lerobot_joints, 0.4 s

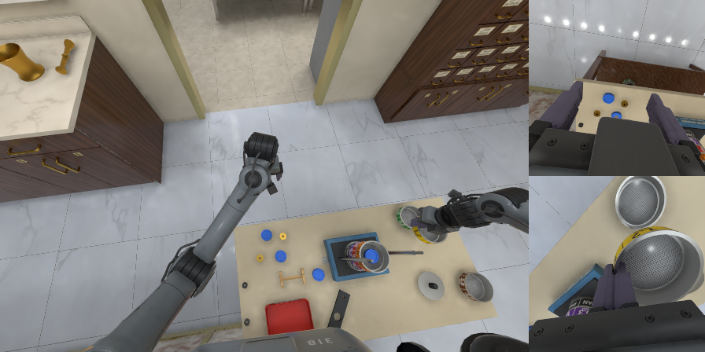R joints 33 94 -76 103 -48 -5 -53, 259 -568 169, 0 0 -100, -49 -87 0, 5. L joints 23 -8 -40 91 21 -115 20, 462 -28 261, 0 0 -100, 0 -100 0, 94. Torso joints 544. Base. Camera 216 -6 912, 36 -4 -93, -11 -99 0
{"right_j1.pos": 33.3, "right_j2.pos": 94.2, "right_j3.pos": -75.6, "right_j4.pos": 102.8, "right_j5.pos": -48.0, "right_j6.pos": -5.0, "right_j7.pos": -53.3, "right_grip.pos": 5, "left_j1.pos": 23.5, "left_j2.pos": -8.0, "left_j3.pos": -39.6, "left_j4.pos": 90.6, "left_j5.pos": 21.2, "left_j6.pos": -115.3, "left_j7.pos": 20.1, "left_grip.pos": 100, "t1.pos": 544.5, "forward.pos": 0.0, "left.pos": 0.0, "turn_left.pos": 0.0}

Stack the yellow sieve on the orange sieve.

{"right_j1.pos": 37.9, "right_j2.pos": 89.7, "right_j3.pos": -68.5, "right_j4.pos": 118.4, "right_j5.pos": -62.8, "right_j6.pos": -14.5, "right_j7.pos": -16.4, "right_grip.pos": 0, "left_j1.pos": 23.4, "left_j2.pos": -8.0, "left_j3.pos": -39.5, "left_j4.pos": 90.6, "left_j5.pos": 21.2, "left_j6.pos": -115.3, "left_j7.pos": 20.1, "left_grip.pos": 100, "t1.pos": 544.5, "forward.pos": 0.0, "left.pos": 0.0, "turn_left.pos": 0.0}
